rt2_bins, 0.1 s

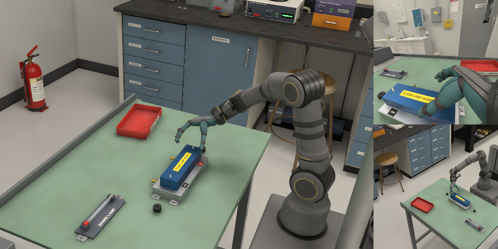R 455 -57 109, 4 75 -66, 100 -6 0, 75, tips 12 -5 105, 18 83 106, 4 83 105. Base. Camera 43 1015 842, 32 -80 -50, -92 -40 5

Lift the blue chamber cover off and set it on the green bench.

0 128 135 123 129 128 131 18 128 128 128 128 128 128 128 128 128 128 128 128
